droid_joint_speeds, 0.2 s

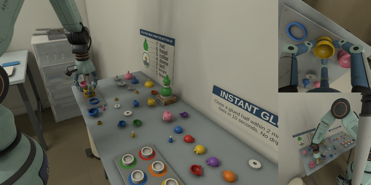R joints -47 27 117 -13 31 -32, 271 318 842, -1 -1 -100, 0 100 -1, 45, tips 0 -31 146, 26 15 146, -27 15 146. Torso joints 239. Base. Camera 145 -501 1239, 38 79 -47, 89 -45 -4

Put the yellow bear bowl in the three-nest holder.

[0.01, 0.05, 0.00, -0.02, -0.06, 0.02, 0.79, 0.000, 0.000, 0.000, 0.000, 0.000, 0.000, 0.000, 0.000, 0.000, 0.000, 0.000, 0.000, 0.00]
